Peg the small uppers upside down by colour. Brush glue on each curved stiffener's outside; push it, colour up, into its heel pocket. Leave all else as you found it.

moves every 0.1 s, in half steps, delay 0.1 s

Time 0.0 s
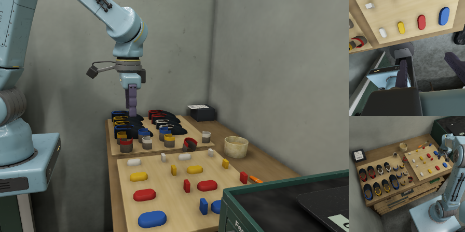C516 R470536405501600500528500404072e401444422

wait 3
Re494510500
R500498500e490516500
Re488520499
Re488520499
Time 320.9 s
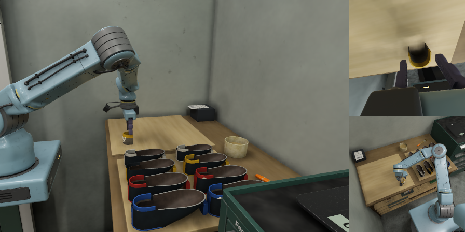C516 R452584495500600500529500404055e456497422

R504506494
R502500496
hold
hold
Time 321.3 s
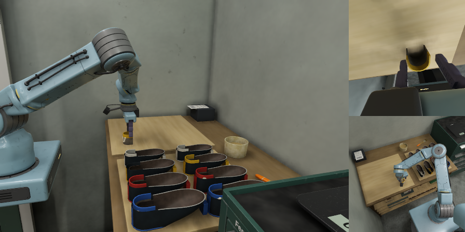C516 R453586494500600500529500404055e456498422

R500500500500500500484
hold
hold
hold
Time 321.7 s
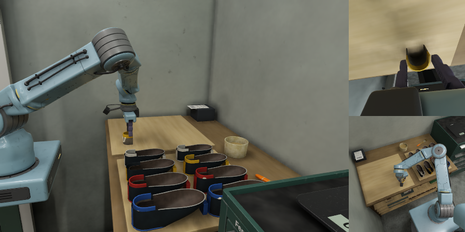C516 R453586494500600500529500404044e456498421

hold
hold
R500500500500500500494
hold
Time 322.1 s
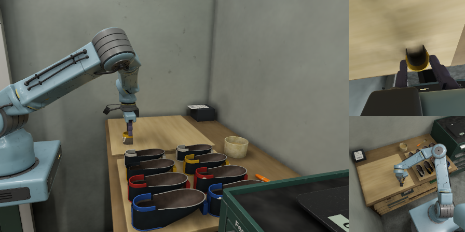C516 R453586494500600500529500404043e456498421

hold
hold
hold
R500486500
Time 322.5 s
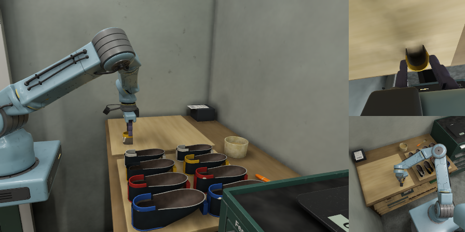C516 R453586494500600500529500404043e456498421

R500470500e494488492
R500448500e485476489
R502434498e477464485
R503430486e471460475
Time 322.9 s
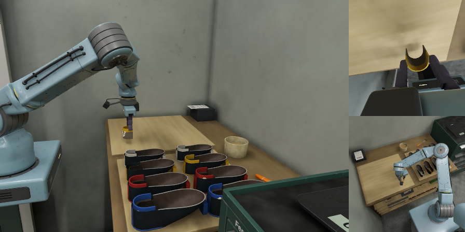C516 R453577494500600501529500404043e455495420

R509438470e470464461
R517456439e471472437
R524478413500500502500e472482417
R529492393e470488405
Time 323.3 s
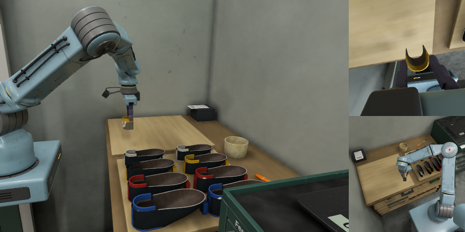C516 R456565482500600501529501404043e447486406

R533498384e464494401
R533500382e460496402
R531502383e454498408
R533502380e450500412
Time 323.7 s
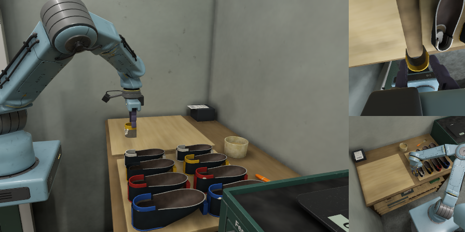C516 R463565456500600501529501404043e438485384

R533500382e451504420
R531502387e453506428
R529508393e455508438
R526516407e468514451
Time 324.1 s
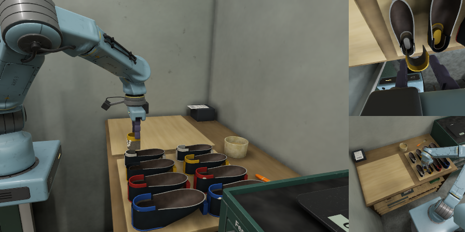C516 R470566431500600501529501404043e427487367

R523522425
R516524449500500502500
R509518472
R503510488
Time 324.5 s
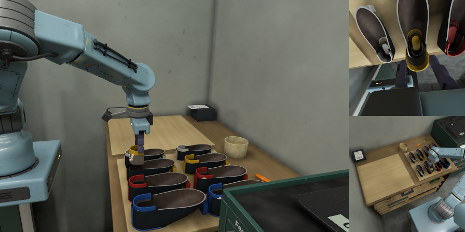C516 R474570419499600501529501404043e424489362

hold
hold
hold
hold
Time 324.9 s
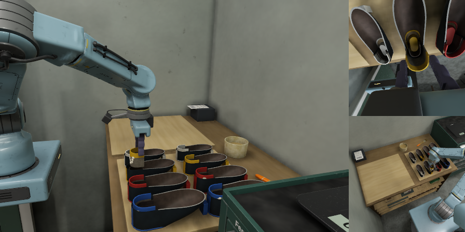C516 R474571418499600501529501404043e424490361

R496502500498502500500
R492504500
R490506500500502498500
R492512498500502498500
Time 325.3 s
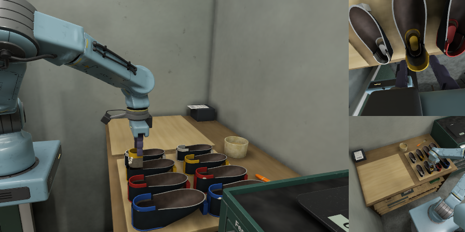C516 R473572418500600500528500404043e424489361

R494516498
R496520500
R498522500
R498524500e512520493
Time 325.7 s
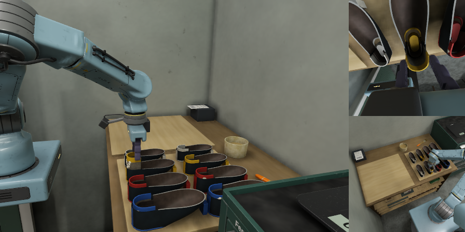C516 R472575418500600500527500404043e424490361

R498526500
R500526500
R500524500
R500526500
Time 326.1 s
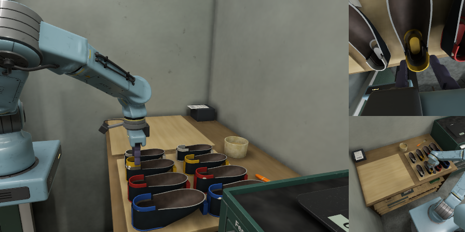C516 R471579418501600499527498404043e426493360

R500524500
hold
hold
hold
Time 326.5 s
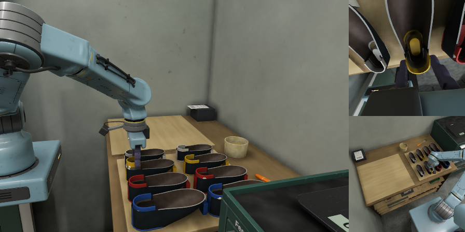C516 R472580418501600499527498404043e427494360

hold
R500514500502500502513
hold
R500508500
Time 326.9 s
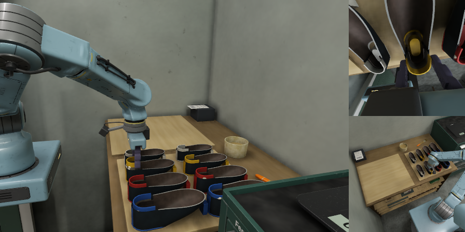C516 R472582418500600499527499404050e427494360

R498496502
R498496504
hold
hold
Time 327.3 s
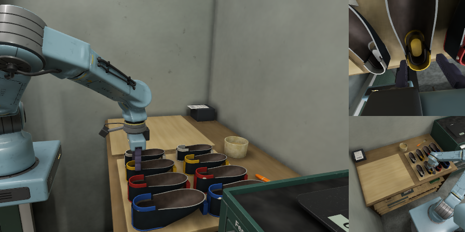C516 R471582418500600500527500404056e428495360

hold
R500500502
R500500504
hold
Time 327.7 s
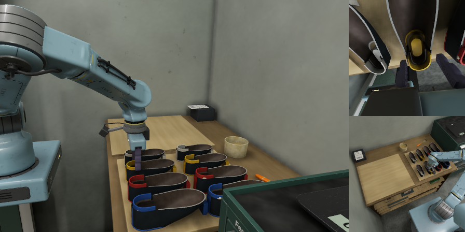C516 R471582419500600500527500404056e428495360

hold
hold
hold
hold
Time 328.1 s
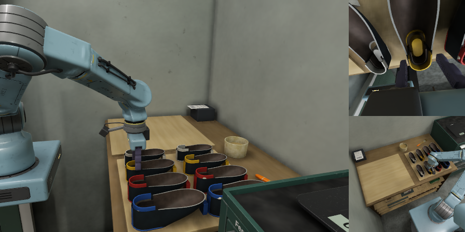C516 R471582419500600500527500404056e428495360

R498490504
R498478506
R498468504
R496458504500500500516
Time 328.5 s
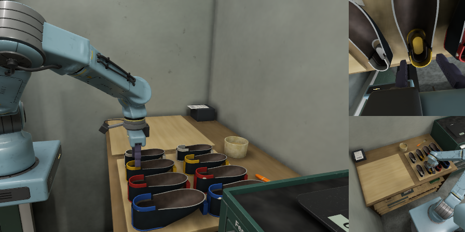C516 R471577420500600500527500404056e426492361

R475436517e468464507
R451410534e454448512
R442400541e447440518
R444406538e447444522
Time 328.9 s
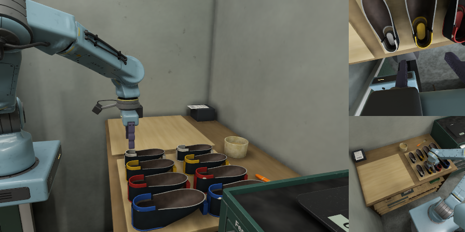C516 R464562425501600500527499404072e420485363

R465442524
R486482509
hold
hold
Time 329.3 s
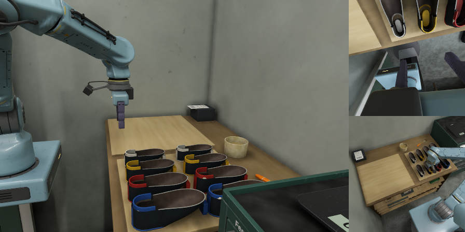C516 R458552429500600500527500404072e412477366

hold
hold
hold
hold
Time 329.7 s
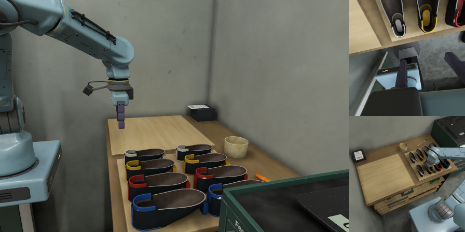C516 R458552429500600500527500404072e412477366

hold
hold
hold
hold
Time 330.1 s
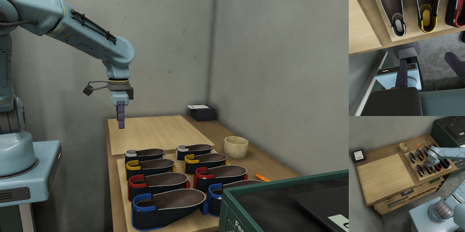C516 R458552429500600500527500404072e412477366

hold
hold
hold
hold
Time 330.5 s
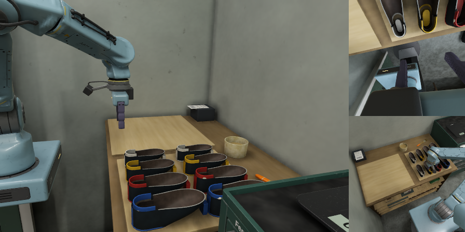C516 R458552429500600500527500404072e412477366

hold
hold
hold
hold
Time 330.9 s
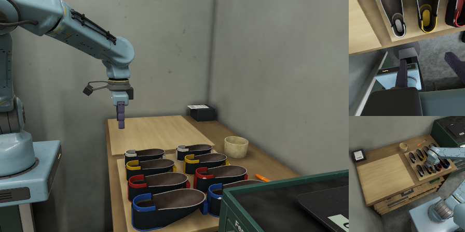C516 R458552429500600500527500404072e412477366

hold
hold
hold
hold
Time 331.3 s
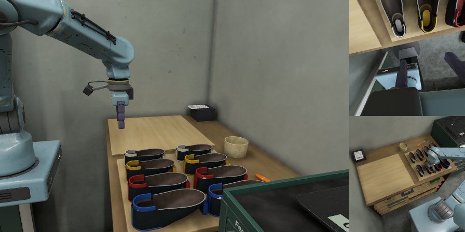C516 R458552429500600500527500404072e412477366

hold
hold
hold
hold
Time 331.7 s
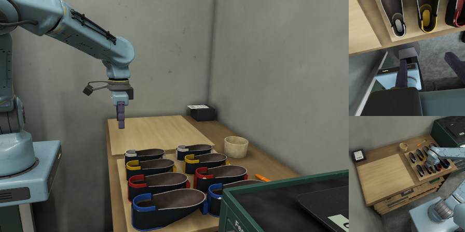C516 R458552429500600500527500404072e412477366

hold
hold
hold
hold
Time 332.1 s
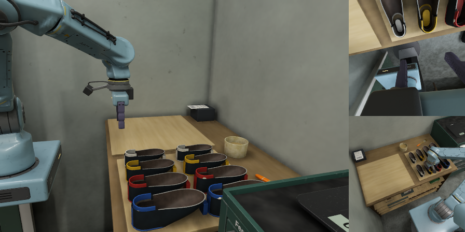C516 R458552429500600500527500404072e412477366

hold
hold
hold
hold
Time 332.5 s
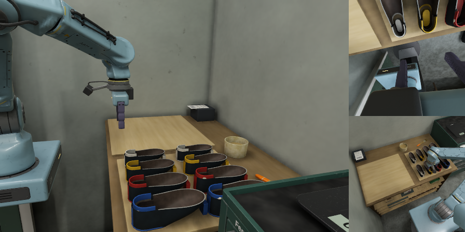C516 R458552429500600500527500404072e412477366

hold
hold
hold
hold
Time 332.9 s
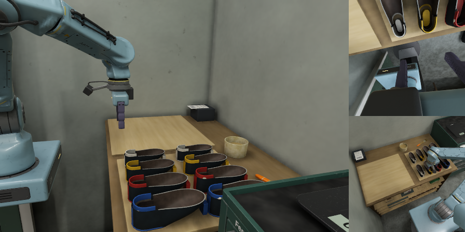C516 R458552429500600500527500404072e412477366

hold
hold
hold
hold
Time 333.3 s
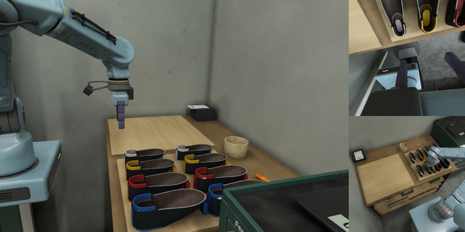C516 R458552429500600500527500404072e412477366

hold
hold
hold
hold
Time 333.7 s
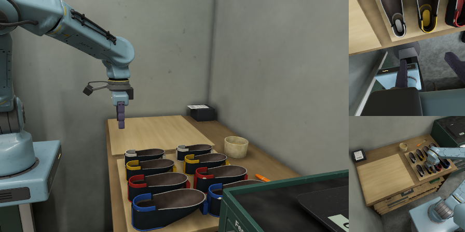C516 R458552429500600500527500404072e412477366

hold
hold
hold
hold
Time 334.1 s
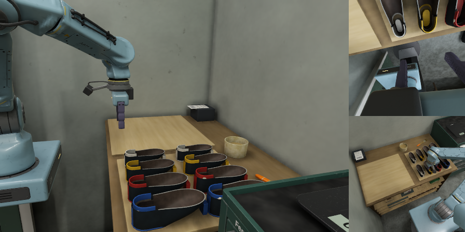C516 R458552429500600500527500404072e412477366

hold
hold
hold
hold
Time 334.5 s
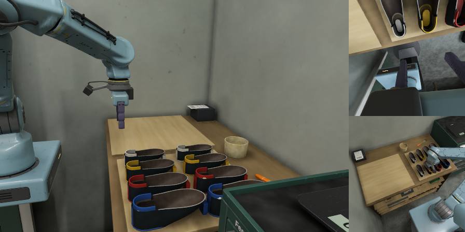C516 R458552429500600500527500404072e412477366

hold
hold
hold
hold
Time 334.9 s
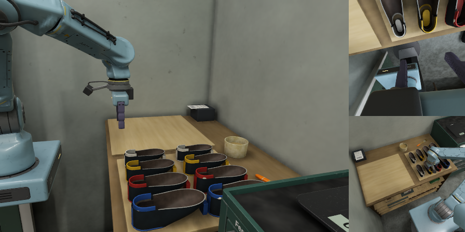C516 R458552429500600500527500404072e412477366

hold
hold
hold
hold
